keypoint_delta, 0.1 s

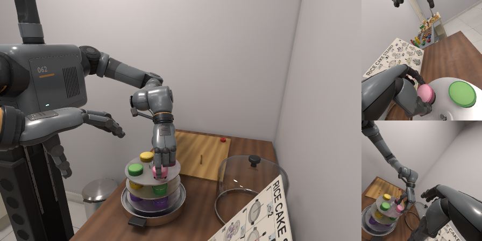R -183 212 391, 35 86 37, 60 -50 62, 96, tips 17 -13 122, 29 106 123, 6 107 125, -18 107 121. L -55 370 566, 0 100 -1, -20 1 98, 28, tips 17 -15 124, 26 -74 125, 6 -45 63, -14 -42 57. Base. Camera 544, 0 35 94, 100 -1 0

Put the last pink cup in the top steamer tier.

R500500500 L499508501504500485498500514t502489499i499511498m500500500r500500500 B500500500
